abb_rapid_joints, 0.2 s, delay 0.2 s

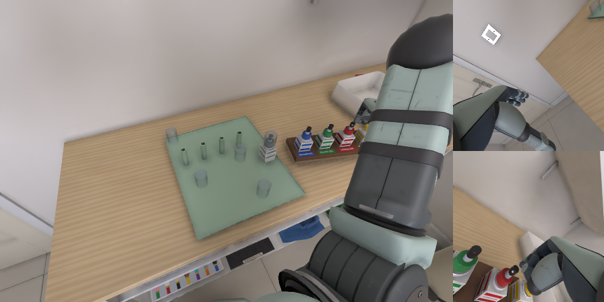R joints 146 37 -75 96 -45 18 -7, 338 -699 146, 28 -16 -95, 66 -69 31, 0, tips 19 37 68, 14 40 105, 5 37 63, -9 34 56. L joints 158 -8 -42 124 -39 -5 -15, 457 325 204, 0 0 -100, -100 0 0, 81, tips 13 10 103, 18 -89 104, 3 -89 105, -11 -90 102. Torso joints 667. Base. Head -33 48. Camera 119 -45 598, 56 -36 -75, -54 -84 0
T_ROB_R: MoveAbsJ [145.5,36.6,-74.8,96.4,-44.6,17.6,-7.3], vmax, fine, tool0;
T_ROB_R: g_MoveTo 0.0;
T_ROB_R: Set_thumb [18.6,37.3,67.7];
T_ROB_R: Set_index [14.4,40.5,104.7];
T_ROB_R: Set_middle [5.0,36.9,62.9];
T_ROB_R: Set_ring [-8.6,33.6,55.7];
T_ROB_L: MoveAbsJ [157.8,-7.9,-41.9,123.7,-39.0,-5.3,-14.7], vmax, fine, tool0;
T_ROB_L: g_MoveTo 80.6;
T_ROB_L: Set_thumb [12.6,10.3,103.3];
T_ROB_L: Set_index [17.7,-89.0,104.3];
T_ROB_L: Set_middle [3.4,-89.5,105.3];
T_ROB_L: Set_ring [-10.6,-90.1,102.1];
Set_torso [667.4];
Set_base [0.0,0.0,0.0];
Set_head [-32.9,48.4];

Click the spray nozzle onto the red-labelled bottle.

T_ROB_R: MoveAbsJ [145.1,38.1,-74.1,95.7,-45.1,17.9,-8.0], vmax, fine, tool0;
T_ROB_R: Set_thumb [17.6,37.3,67.7];
T_ROB_R: Set_index [13.9,40.7,104.9];
T_ROB_R: Set_middle [5.0,36.8,62.8];
T_ROB_R: Set_ring [-8.7,33.6,55.6];
Set_base [0.0,0.1,0.0];
